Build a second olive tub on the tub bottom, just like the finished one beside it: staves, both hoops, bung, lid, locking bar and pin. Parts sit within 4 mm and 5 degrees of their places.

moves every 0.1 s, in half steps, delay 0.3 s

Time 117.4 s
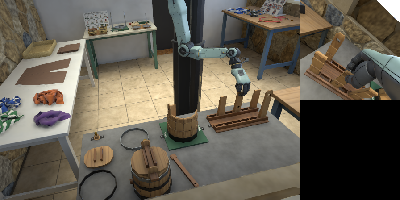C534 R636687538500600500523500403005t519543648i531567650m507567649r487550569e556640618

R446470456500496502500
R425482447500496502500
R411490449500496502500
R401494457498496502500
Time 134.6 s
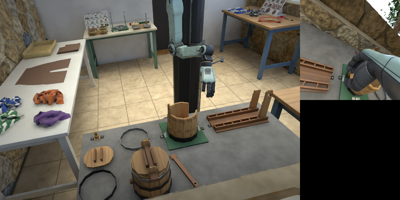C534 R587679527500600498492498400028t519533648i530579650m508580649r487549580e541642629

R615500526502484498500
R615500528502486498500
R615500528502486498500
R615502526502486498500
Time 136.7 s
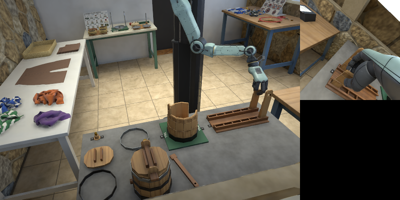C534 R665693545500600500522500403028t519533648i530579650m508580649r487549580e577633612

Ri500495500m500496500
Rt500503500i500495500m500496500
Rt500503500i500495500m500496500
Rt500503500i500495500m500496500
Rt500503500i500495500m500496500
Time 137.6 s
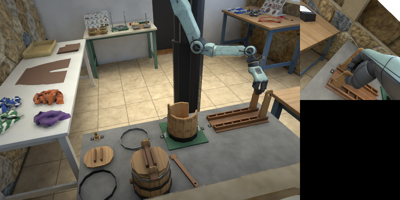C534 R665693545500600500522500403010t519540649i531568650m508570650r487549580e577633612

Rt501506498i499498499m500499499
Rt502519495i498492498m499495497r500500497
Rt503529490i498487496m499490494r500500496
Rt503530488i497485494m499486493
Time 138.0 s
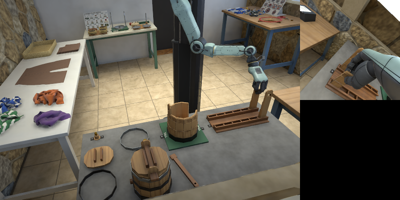C534 R665693545500600500522500403009t519538649i531568650m508566650r487549580e577633612

Rt503529488i497484493m499485492r500500497
Rt503529488r500500497
Rr500500497
Ri497485494r500501497
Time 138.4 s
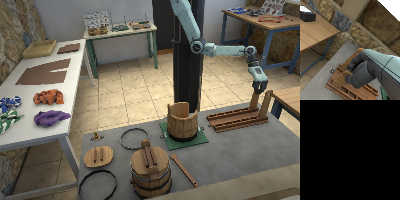C534 R665693545500600500522500403005t520542648i530566650m509567649r487549576e577633612

Rr500501497
R500498500
R500490500r500501497
R500478500
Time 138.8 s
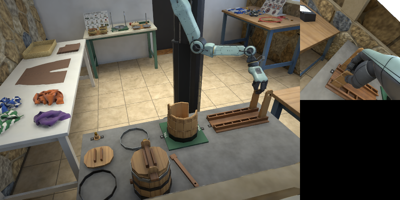C534 R665693545500600500522500403005t520542648i531566650m510567649r487550571e577633612

R498462500
R494450499r500501499
R483450494502504500500
R466456487502508500500
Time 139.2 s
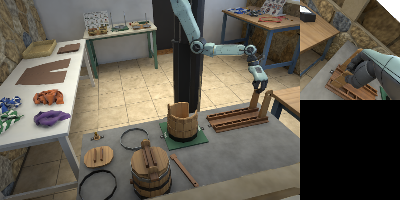C534 R665689545500600500522500403005t520542648i531566650m510567649r487550569e577633612

R442468475502514500500
R421480469502520500500
R405490466502522500500
R399496464502524502500
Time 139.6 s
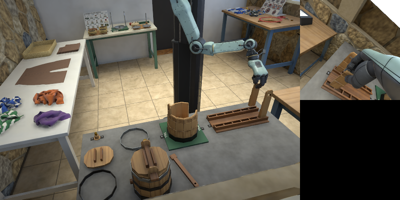C534 R659679543501600500518500402005t520542648i531566650m510567649r487551568e573634612

R395498464502528502500
R395498466502528502500
R394498468500528502500
R394498468500528502500
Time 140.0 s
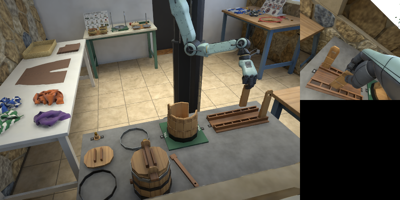C534 R635677535501600502497502400005t520542648i531566650m510567649r487551568e563638613

R396498468500528502500
R394498469500530502500
R394498469500530502500
R394500470499530504500
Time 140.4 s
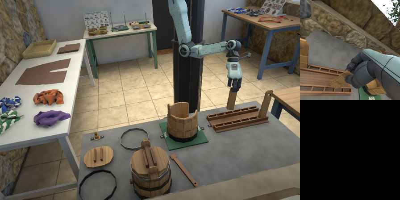C534 R612676527501600502476503403005t520542648i531566650m510567649r487551568e555640615

R394500469499530504500
R394502469497530504500
R394506469497530504500
R396510468498530502500
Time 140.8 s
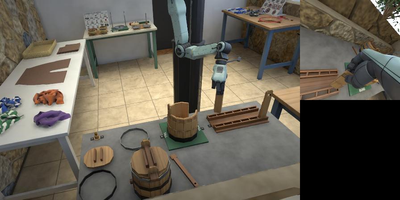C534 R591676521501600502457502410005t520542648i531566650m510567649r487551568e549641616

R402512469498530502500
R412514471499528504500
R437512479499520504500
R462508486498512502500
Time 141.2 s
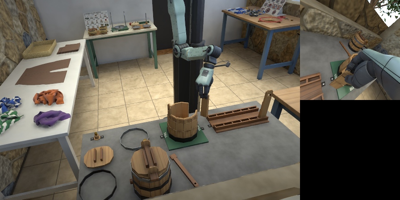C534 R567678515501600501437502422005t520542648i531566650m510567649r487551568e546641616

R481504492498506502500
R490502498500504502500
hold
hold
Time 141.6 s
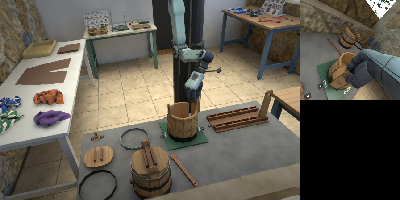C534 R555680511501600500428501431005t520542648i531566650m510567649r487551568e545641614

hold
hold
R500498500
hold
hold
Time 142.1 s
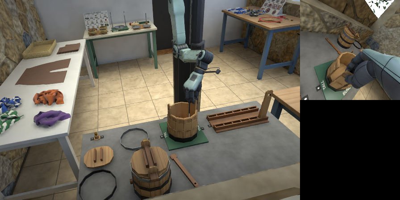C534 R554680510500600500427500432005t520542648i531566650m509567649r487551568e545640613

Rt504529488i497484493m497485492
hold
R497500504
R492502507498502500500
R490506508498504500500
R490510510498504500500
R492514509
R495518505
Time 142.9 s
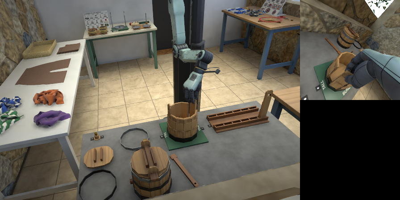C534 R553681511500600499426500433005t520542648i531566650m508567649r487551568e544641615

R498524502
R500528502
R500528502
R500526500
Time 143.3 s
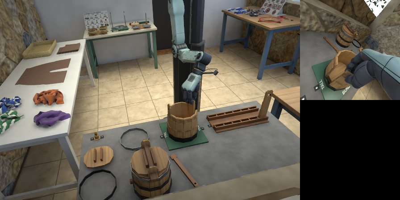C534 R552685513500600499425499434005t520542648i531566650m508567649r487551568e544641617

R500518500
R500512500
hold
hold
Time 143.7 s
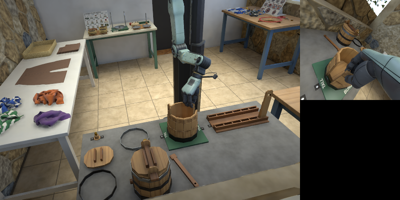C534 R552691513500600499425499434005t520542648i531566650m508567649r487551568e543641618

hold
R500500500t502515496i498492497m499492497
Rt501500500i500499500m500499500
Rt500499500i500501500m500501500
hold
Rt500500499i500501499m500501499
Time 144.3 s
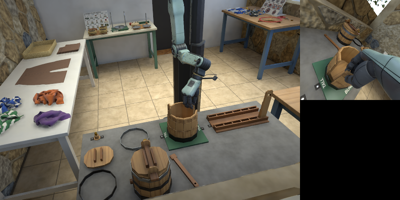C534 R552692513500600499425499434007t520540649i532566650m508567650r487551568e543641618

Ri500501500m500501500
Rt500496500i500505500m500505500r500500501
Rt500493500i499509500m500508500r500498505
Rt500495500r500499506
Rt500499500r500499507
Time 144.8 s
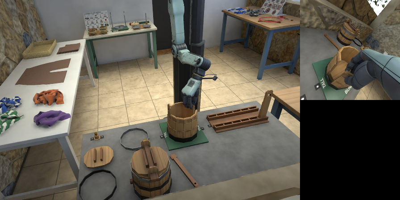C534 R552692513500600499425499434012t520539648i532569650m508570650r487551568e543641618

Rr500499506
Rr500499505
Rr500499503
hold
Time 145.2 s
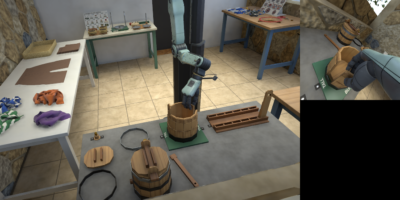C534 R552692513500600499425499434023t520535648i531577650m508577650r487549576e543641618

hold
R500488500t500498500i500503500m500503500r500500501
R502474500
R508460500498498500500
R518450500498496500500
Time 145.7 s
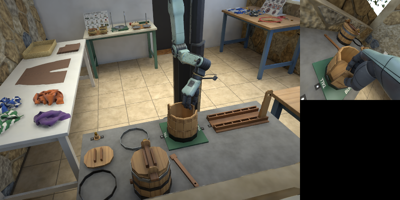C534 R552691513500600499425499434023t520535648i531577650m508577650r487548579e543641618

R540450502500490502500
R565456501500482502500
R588464500500476500500
R600474503500472500500
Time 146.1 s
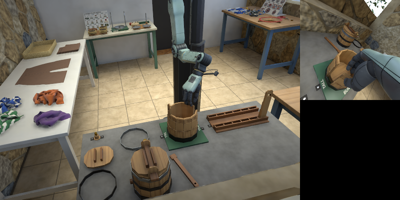C534 R557680513500600497428498431027t519533648i531580650m508580650r487548580e544641617

R608480502500468502500
R610484503500466502500
R611488505500468500500
R611490505500468498500
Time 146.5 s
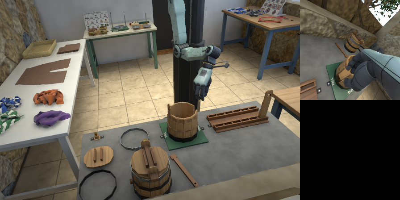C534 R578674513499600497444497417028t519533648i531580650m508580650r487548580e549640614

R611490505500468498500
R611490507500468500500
R611488509500468500500
R611490509502470498500
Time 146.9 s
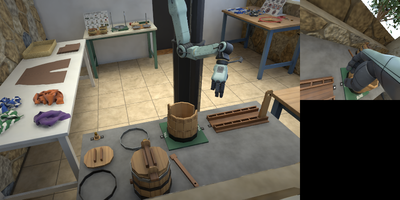C534 R600672514499600496464496407028t519533648i531580650m508580650r487548580e557638610

R611490509502470498500
R611490509502472498500
R610492511502472498500
R610492511502474498500
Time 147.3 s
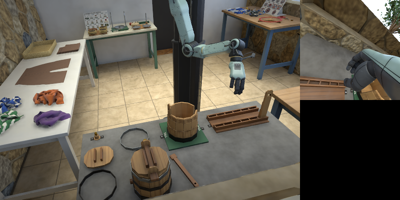C534 R628669516498600497490497401028t519533648i531580650m508580650r487548580e567635605

R608496511503476496500
R604500512503476496500
R592510511502480498500
R574520507500486498500
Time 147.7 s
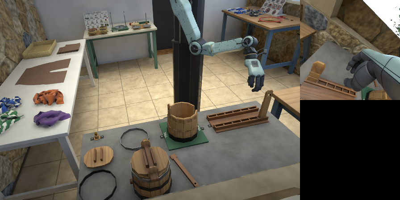C534 R650668519499600498507499400028t519533648i531580650m508580650r487548580e579629600

R546532504500490498500
R522544503
R506554499
R500558498
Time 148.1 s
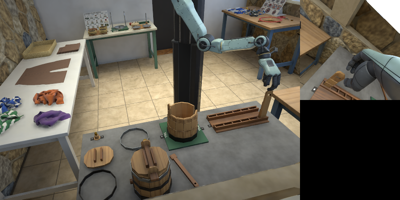C534 R669671521499600500521500402028t519533648i531580650m508580650r487548580e589623598

R496558499
R498554500
R498540500
R498522500
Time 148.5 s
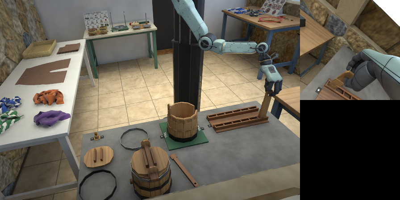C534 R671684521499600500522500402028t519533648i531580650m508580650r487548580e589622598

R498510500
hold
hold
hold
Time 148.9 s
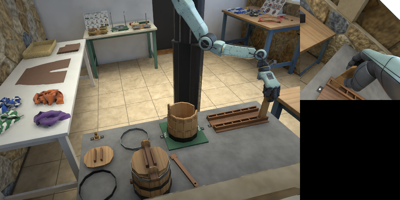C534 R671690521499600500522500402028t519533648i531580650m508580650r487548580e589622597

Rt500503500i500498500m500497500
Rt500504500i500496500m500495500
Rt500504500
Rt500503500i500496500m500495500
Rt500503500i500496500m500495500
Rt500503500i500496500m500495500
